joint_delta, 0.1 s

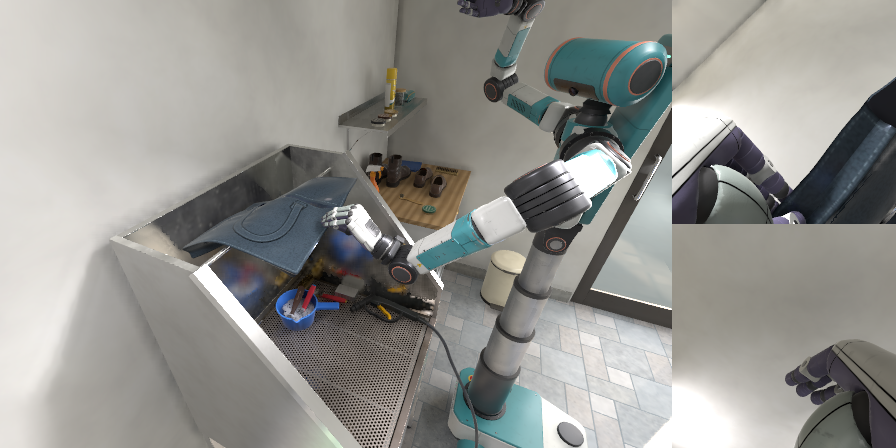R joints 100 43 -29 115 -99 65 -49, 369 -60 1869, 6 99 14, 100 -5 -7, 93, tips 15 -10 122, 21 103 119, 4 105 123, -13 105 119, -28 101 98. L joints -58 112 11 94 114 75 -8, 574 482 1379, 98 0 -19, -19 1 -98, 0, tips 14 -37 121, 18 -54 121, 1 -51 125, -13 -49 120, -27 -50 106. Torso joints 703. Camera 249 1097 1802, 38 -75 -54, -90 -44 -1

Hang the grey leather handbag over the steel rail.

R500501501498502500498500 L429582463464565635543499t506468483i502514495m504514493r501505498l500500500 T499
